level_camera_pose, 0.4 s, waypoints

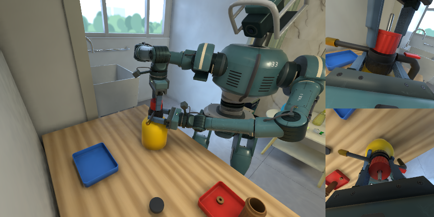R -5 317 585, -1 100 0, -29 -1 96, 51. L -16 368 588, -97 0 24, 24 0 97, 67. Base. Camera 534, 4 50 87, 100 -7 0
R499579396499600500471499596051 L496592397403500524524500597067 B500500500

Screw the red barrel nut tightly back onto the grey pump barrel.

R499580396500600500492500600041 L496592397403500524524500597058
